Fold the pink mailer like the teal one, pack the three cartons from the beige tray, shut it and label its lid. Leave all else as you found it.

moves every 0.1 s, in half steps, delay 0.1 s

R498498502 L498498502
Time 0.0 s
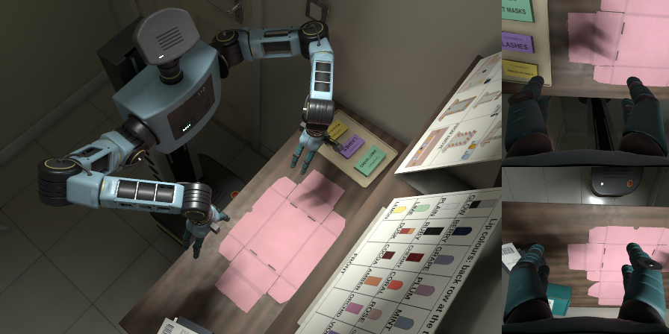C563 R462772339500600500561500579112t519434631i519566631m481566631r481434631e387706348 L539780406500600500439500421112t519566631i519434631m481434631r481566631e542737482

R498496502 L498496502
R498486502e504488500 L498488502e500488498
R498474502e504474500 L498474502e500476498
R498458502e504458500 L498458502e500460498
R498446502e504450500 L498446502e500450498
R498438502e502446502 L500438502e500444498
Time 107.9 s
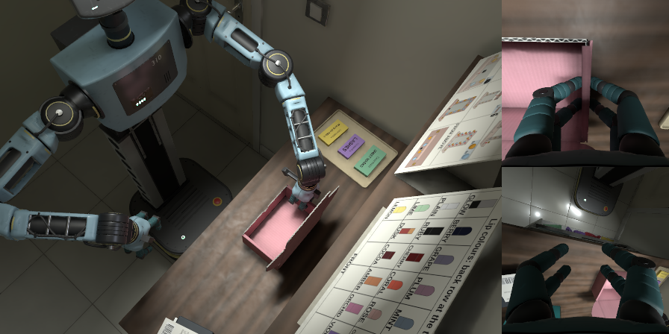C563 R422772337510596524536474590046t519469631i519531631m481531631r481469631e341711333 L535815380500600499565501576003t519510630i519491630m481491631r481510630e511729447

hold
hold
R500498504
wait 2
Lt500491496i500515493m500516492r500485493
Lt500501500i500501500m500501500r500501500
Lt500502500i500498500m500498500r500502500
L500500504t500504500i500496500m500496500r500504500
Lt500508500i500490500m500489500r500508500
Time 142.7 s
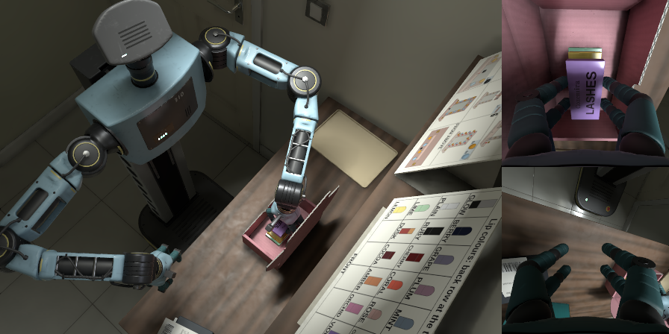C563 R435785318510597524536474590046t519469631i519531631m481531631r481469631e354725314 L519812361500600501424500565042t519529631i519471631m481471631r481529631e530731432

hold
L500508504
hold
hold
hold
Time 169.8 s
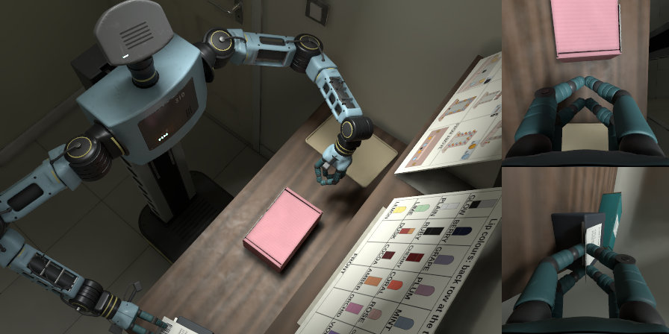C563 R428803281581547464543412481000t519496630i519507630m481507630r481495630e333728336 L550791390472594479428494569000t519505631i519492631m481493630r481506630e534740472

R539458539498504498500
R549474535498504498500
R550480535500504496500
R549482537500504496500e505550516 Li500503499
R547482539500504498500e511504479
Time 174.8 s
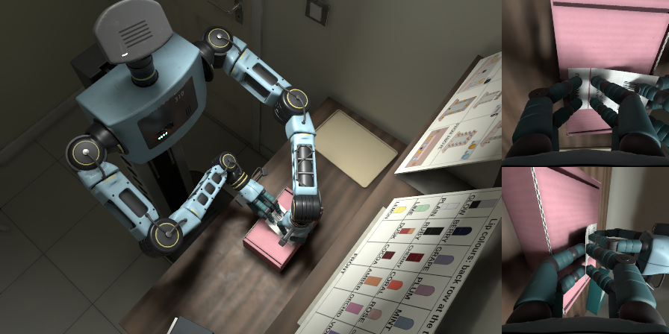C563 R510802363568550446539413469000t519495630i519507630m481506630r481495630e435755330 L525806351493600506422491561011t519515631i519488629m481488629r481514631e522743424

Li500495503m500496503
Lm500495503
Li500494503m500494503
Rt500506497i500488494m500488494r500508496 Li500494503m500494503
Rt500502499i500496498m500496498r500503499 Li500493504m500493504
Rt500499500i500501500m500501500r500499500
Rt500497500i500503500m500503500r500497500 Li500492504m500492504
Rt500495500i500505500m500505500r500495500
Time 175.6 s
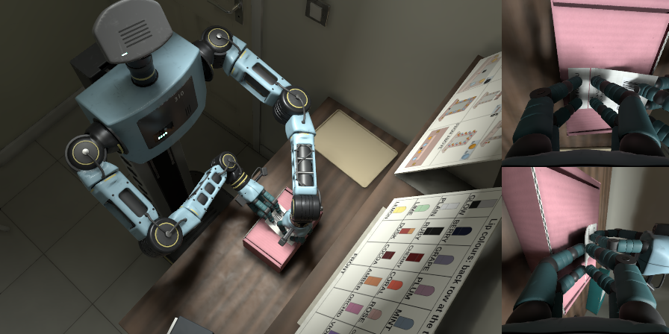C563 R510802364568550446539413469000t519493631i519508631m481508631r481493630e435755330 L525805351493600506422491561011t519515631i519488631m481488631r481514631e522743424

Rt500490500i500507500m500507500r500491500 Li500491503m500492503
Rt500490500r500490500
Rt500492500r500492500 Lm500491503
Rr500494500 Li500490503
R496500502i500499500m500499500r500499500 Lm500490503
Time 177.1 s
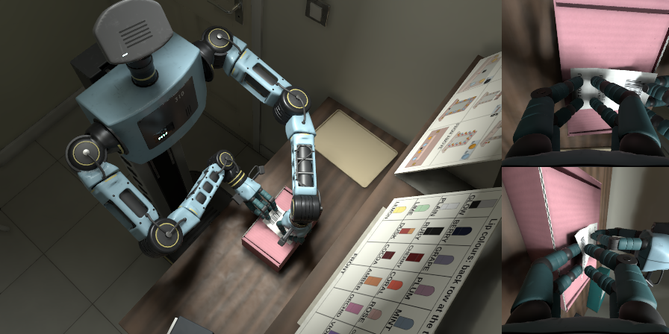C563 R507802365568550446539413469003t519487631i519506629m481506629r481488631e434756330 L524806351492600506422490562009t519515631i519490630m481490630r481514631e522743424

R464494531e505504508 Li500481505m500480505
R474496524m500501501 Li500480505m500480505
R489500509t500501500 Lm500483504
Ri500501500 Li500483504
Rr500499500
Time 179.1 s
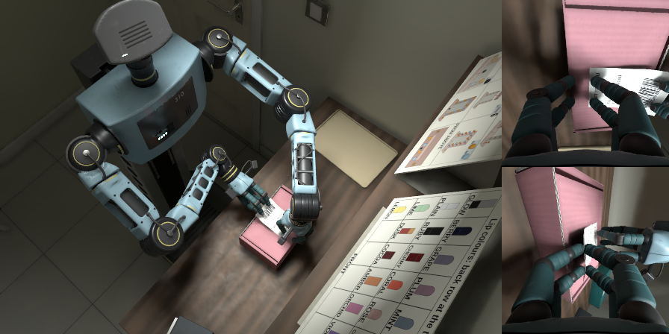C563 R502802369568550447539413469000t519492629i519505629m481505629r481492629e435757331 L525804352493600505422492562023t519515631i519475635m481474634r481514631e523742424

L539488594491498489500i500509497m500511497
L538500592491498489500i500512496m500511497
L531514570
L519524541498498496500
L507526518m500502499
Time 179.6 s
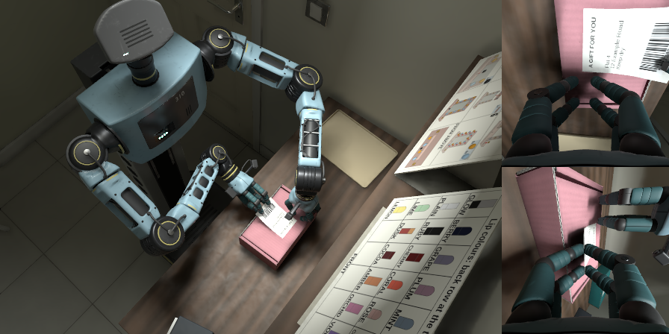C563 R502801370568550446539413469000t519492629i519504629m481505629r481493629e435757331 L533804369501600499421501561015t519515631i519484631m481484632r481514631e532743445

R498494496 L500518504
R500482496498498498500 L498510502i500501500
R504468494496498494500
R509458487491498491500
R517454481489498487500
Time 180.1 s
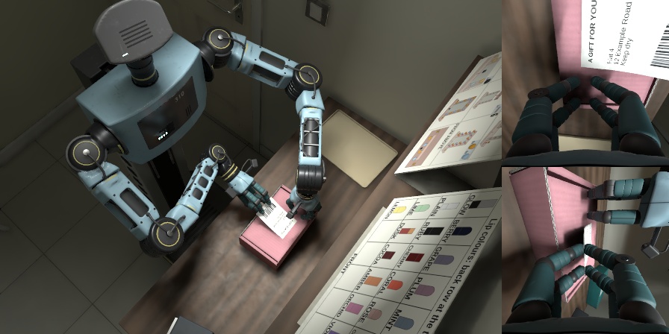C563 R503798369569548446538412470000t519492629i519504629m481505629r481493629e435756331 L533806369501600499420502560014t519515631i519485631m481485631r481514631e532744446

R524454476487498485500 Li500501500
R530460476487500483500e509476491
R530470476489500487500e510478495
R527480480493500490500
R515490489496500494500
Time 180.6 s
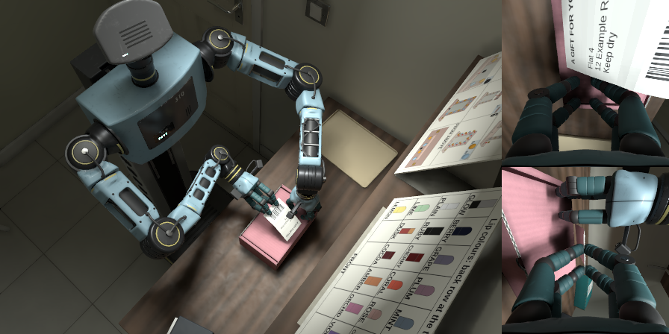C563 R509789364574536443528407479000t519492629i519504629m481505629r481493629e436751328 L533806369501600499420502560014t519515631i519485631m481485631r481514631e532744446

Lm500501501
Lt499500499
R498500500
Li500501501
Lt500500501
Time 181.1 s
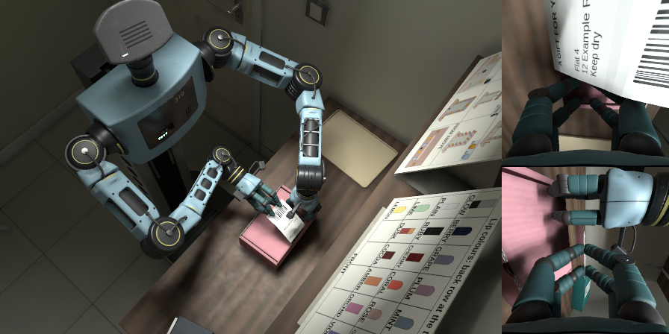C563 R510789363575534443527406479000t519492629i519504629m481505629r481493629e436750328 L533806369502600499420502560013t518515630i519485631m481486631r481514631e532744446

hold
L496508502i500501500
hold
R496498502
hold
Lm500499500
Lt501500499
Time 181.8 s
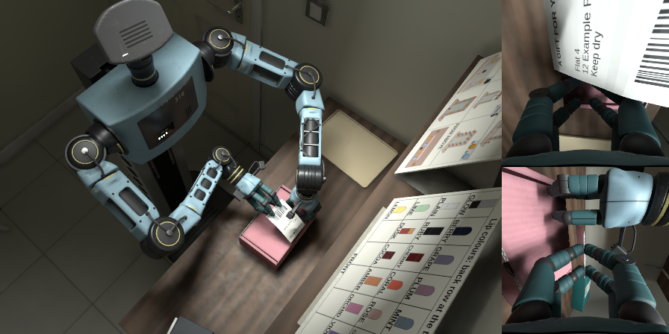C563 R510789363575534443527406479000t519492629i519504629m481505629r481493629e436751328 L533806369502600499420502560013t518515631i519486631m481486631r481514631e532744446

R498500500
hold
R498502500
R494512502
R490526507500502500500
R485540511502504502500
R483546513504504506500
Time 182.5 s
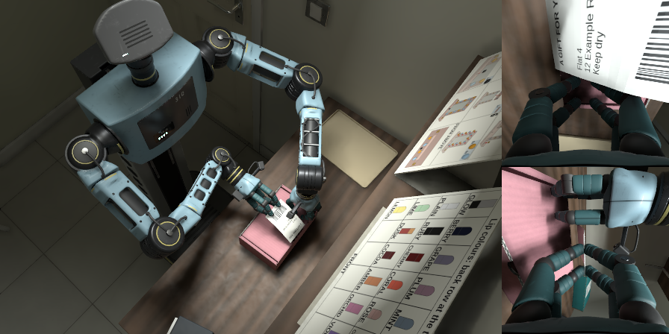C563 R509791364574534443527406479000t519492629i519504629m481505629r481493629e436753330 L533806369502600498420502560013t519515631i519486631m481486631r481514631e532744446

R481546513511502513500e494518506
R483540511515500521500e494510500 L496504502
R485530509520500523500e492504495 L492486499502502500500e502488494
R488520507517500521500 L485466491502504500500
R492510505513500515500 L467458462502504502500
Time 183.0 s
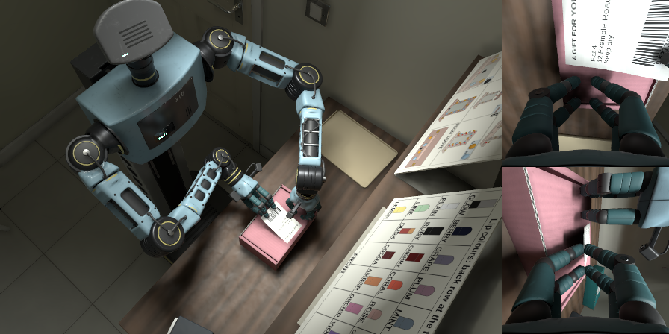C563 R506800366570546445536411472000t519492629i519504629m481505629r481493629e435755330 L533806369501600499420502560013t519515631i519486631m481485631r481514631e532744446

R494504504 L447468433i500499500
L436492418i500499500
L438512422500502500500
L458528449498502498500
L478536475496500496500
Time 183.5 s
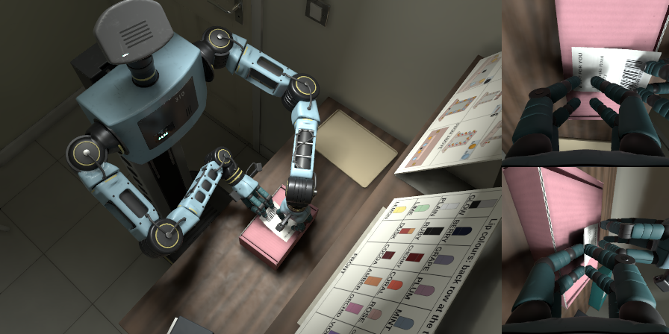C563 R505801367566553447542415467000t519492629i519504629m481505629r481493629e434756330 L524801357500600500422500562013t519515631i519485631m481485631r481514631e528742433

L492532495496500496500
L498526502496500496500
Lt500500501
L498516502m500501500
Lr500501500
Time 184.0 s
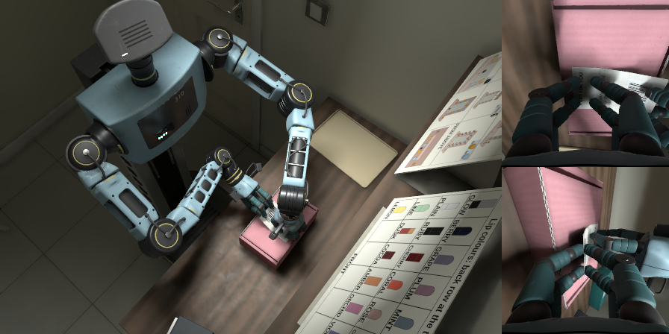C563 R505801367566553447542415467000t518492629i519504629m481505629r481493629e434756330 L521806353503600498422504562013t519514631i519486631m481485631r481514631e526745430

hold
hold
Rt500503499i500495498m500493497r500507497 Lt499500501r500501501
Rt500501500i500499500m500499500r500501500
Rt500498500i500502500m500502500r500498500
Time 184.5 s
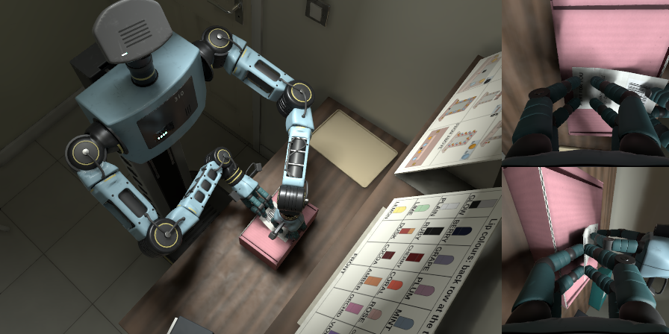C563 R505801367566553447542415467000t518492629i519505629m481505629r481492630e434756330 L521806353503600497422504562012t519514631i519486631m481485631r481514631e526745430

Rt500496500i500504500m500504500r500496500
Rt500490500i500511500m500512500r500490500 Lm500501500
Rt500488501i500512501m500512501r500488501 Lt500501500
Rt500488501i500510501m500510501r500488501 Lr500502501
Rt500492501i500506501r500491501
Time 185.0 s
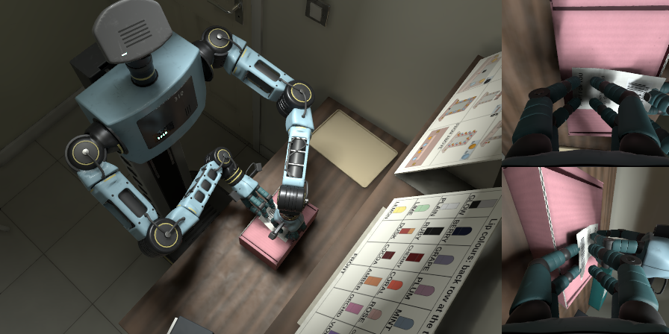C563 R505801367566553447542415467019t518481630i519515630m481516630r481482630e434756330 L521806353502600498422503562012t518514631i519486631m481485631r481514631e526745430

Rt500495501i500503501 Lt500501501i500499501
Rt500502499i500497499m500496499r500504499
Rt500511497i500487496m500486496r500516495 Lm500501501
Rt500518494i500477490m500477490r500527490
Rt500517494i500477489m500477489r500525489 Li500498501
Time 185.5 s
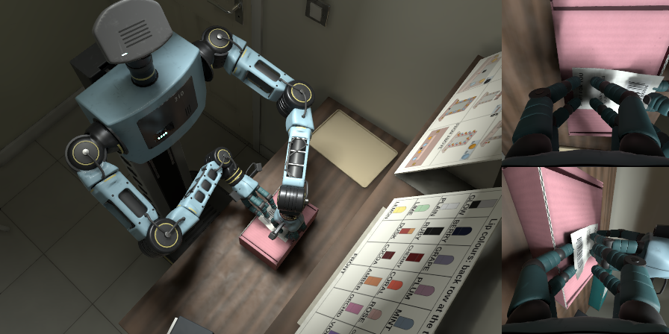C563 R505801367566553447542415467013t518482629i519512628m481511629r481485629e434756330 L521806353502600498422503562012t518514631i519486631m481486631r481514631e526745430

Rt500505498i500491496m500492496r500510496 Lr500502501
R496498504t500499502i500501502m500498501r500503500
R492498505t500497502i500504503m500502502r500500501
R490498507t500496502i500505503m500503502r500497501
R489498509t500496502i500506503m500504502r500496501 Li500497500
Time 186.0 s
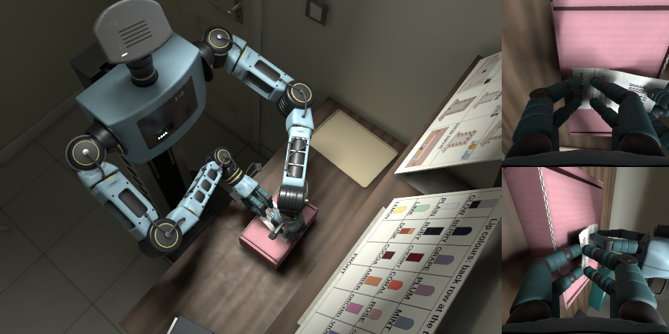C563 R505801367566553447542415467001t518487629i519505627m481505627r481490629e434756330 L521806353503600498422504562012t518515631i519486631m481486631r481515631e526745430

R489496511t500497501i500506503m500505502
R498500500t500498500i500506502m500506502r500497500 L498500500t501501500
Rt500499500r500499500 Lm500499500
R502498498 Li500500501r500501501
R500498500 Li500501500
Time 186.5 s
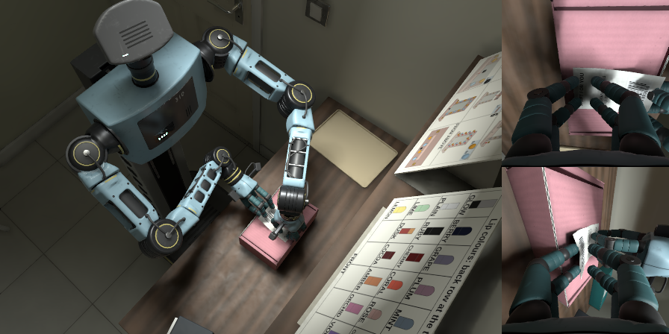C563 R504802367566553447542415467013t518483630i519512630m481511630r481485630e434756330 L521806353503600498422503562015t519515631i519484631m481487631r481515631e526745430

Rr500501500 Li500502500
Lt499499500
hold
Rr500499500
Ri500501501m500501501
